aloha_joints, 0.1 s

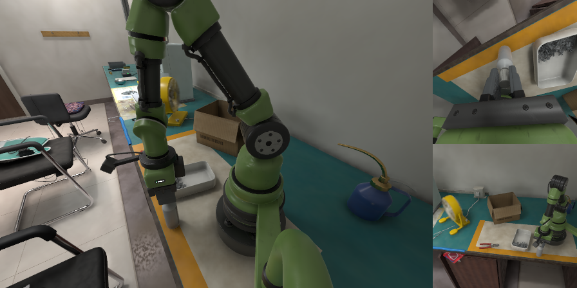R joints -15 29 142 -2 11 163, 197 52 116, 0 0 -100, 48 -88 0, 19. Camera 20 293 428, 19 -82 -53, -97 -23 0
[-0.254, 0.509, 2.470, -0.035, 0.185, 2.838, 0.20]

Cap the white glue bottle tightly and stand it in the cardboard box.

[-0.205, 0.410, 2.471, -0.085, 0.303, 2.820, 0.01]
